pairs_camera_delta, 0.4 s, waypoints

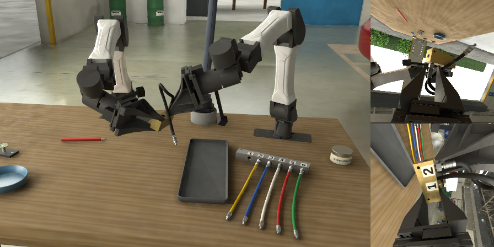R -70 -1 986, 86 45 -25, 33 -85 -41, 30. L -32 -36 1019, -94 31 15, 1 46 -89, 25. Camera 1420, 1 -92 -40

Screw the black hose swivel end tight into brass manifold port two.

R: position x=+0 y=+0 z=+0 rotation rx=+0.0 ry=-0.1 rz=-0.1 grip=-11 | L: position x=-6 y=-3 z=+4 rotation rx=+14.2 ry=-42.0 rz=-19.7
